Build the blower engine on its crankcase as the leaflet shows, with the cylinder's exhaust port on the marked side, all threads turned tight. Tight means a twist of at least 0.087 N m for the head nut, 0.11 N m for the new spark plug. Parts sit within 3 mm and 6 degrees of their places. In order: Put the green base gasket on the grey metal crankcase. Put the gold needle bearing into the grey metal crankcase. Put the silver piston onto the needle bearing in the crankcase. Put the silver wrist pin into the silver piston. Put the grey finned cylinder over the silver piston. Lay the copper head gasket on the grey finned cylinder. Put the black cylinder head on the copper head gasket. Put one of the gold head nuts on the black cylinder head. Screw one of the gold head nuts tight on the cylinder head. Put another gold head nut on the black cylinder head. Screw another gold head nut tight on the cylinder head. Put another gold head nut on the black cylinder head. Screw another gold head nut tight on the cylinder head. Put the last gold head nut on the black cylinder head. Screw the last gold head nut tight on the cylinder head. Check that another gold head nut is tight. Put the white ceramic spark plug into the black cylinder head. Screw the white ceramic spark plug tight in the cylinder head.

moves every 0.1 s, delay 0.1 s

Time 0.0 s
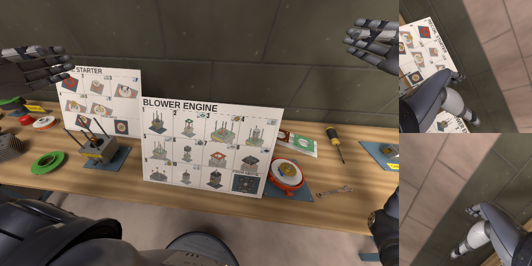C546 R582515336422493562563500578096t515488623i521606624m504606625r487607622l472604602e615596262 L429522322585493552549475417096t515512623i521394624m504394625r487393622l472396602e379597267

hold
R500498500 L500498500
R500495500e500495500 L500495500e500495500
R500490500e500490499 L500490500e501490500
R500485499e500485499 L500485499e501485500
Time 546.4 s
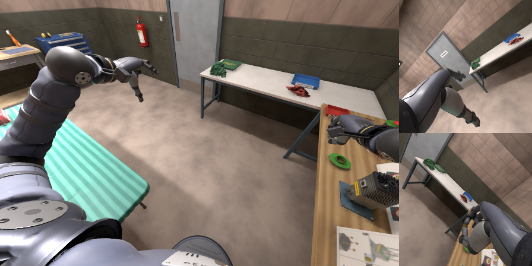C546 R617590333518592534531462587001t518534606i519555607m506545563r490543556l478542551e639567224 L453560365517588544469547417096t515513623i524394624m506394626r490460566l478461560e382579294

B564500501
B565500501
B564500501
B560500500
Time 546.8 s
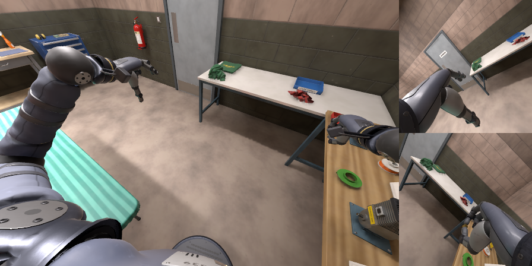C546 R617590333518592534531462587001t518534606i519555607m506545563r490543556l478542551e638567224 L453560365517588544469547417096t515513623i524394624m506394626r490460566l478461560e382579294

B554500500
B547500500
B539500500
B528500500
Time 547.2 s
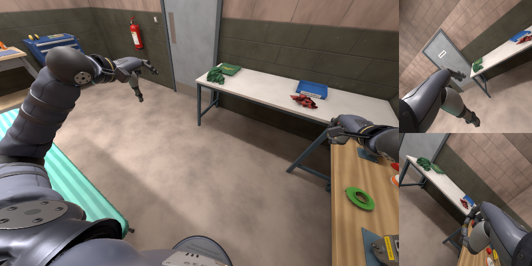C546 R617591332518593533532463587001t518534606i519555607m506545563r490543556l478542551e638567223 L453560365517589543469547417096t515513623i524394624m506394626r490460566l478461560e382579292

B517500501
L499498496 B506500500
B501500493
B499500482
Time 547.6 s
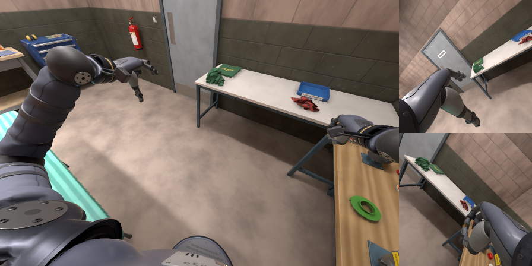C547 R617591332518593533532463587001t518534606i519555607m506545563r490543556l478542551e638567222 L453560365517589543469546417096t515513623i524394624m506394626r490460566l478461560e382579292

B500500470
R503501501 L503501502 B500500459
R503502501 B500500450
L502500501 B500500441
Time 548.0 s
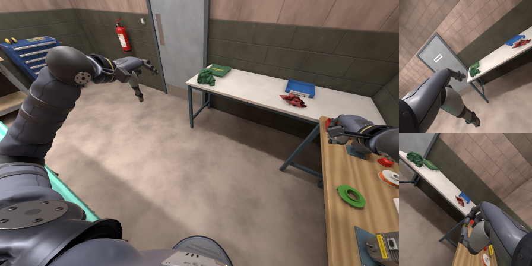C546 R618590333518592534531462587001t518534606i519555607m506545563r490543556l478542551e639567224 L453560365517588544469547417096t515513623i524394624m506394626r490460566l478461560e383579294

L501498498 B500500435
R501499497 B500500429
B500500426
B500500423
